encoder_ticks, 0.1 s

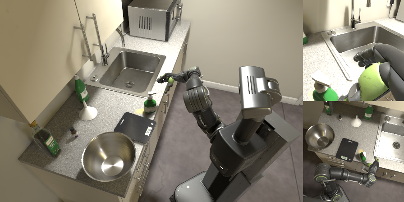R joints 149 -3 -115 133 88 -68 -48, 139 -512 189, 66 -4 -75, -6 -100 0, 83, tips 16 0 113, 25 99 110, 6 101 114, -11 100 111, -29 96 92. Torso joints 737. Camera 597 220 987, -31 -60 -73, -89 46 0
3739,2016,744,3565,3050,1279,1504,83,16,0,113,25,99,110,6,101,114,-11,100,111,-29,96,92,737

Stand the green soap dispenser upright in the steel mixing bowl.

3737,2025,813,3602,3123,1324,1455,78,16,7,114,25,96,111,6,99,114,-11,95,111,-28,92,93,737
